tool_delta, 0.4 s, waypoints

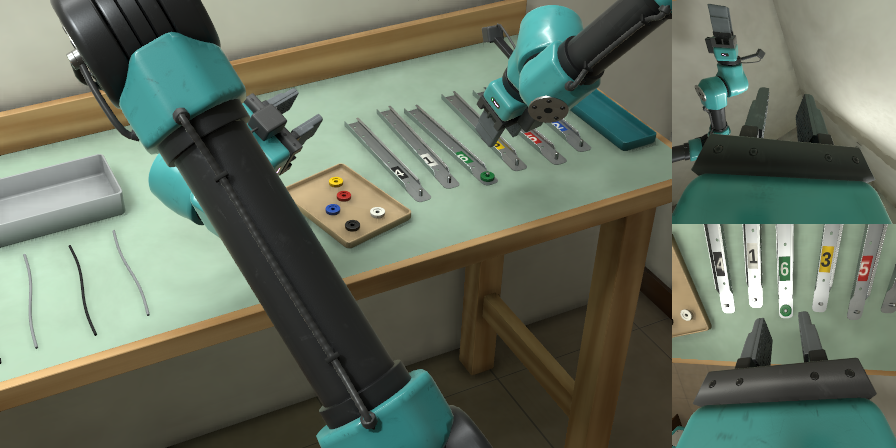R 221 786 1290, -25 89 38, 82 -2 57, 35. L -64 679 1153, 64 0 77, -66 -51 55, 36. Camera 887, -1 60 80, 100 2 0

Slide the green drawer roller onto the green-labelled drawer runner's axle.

done
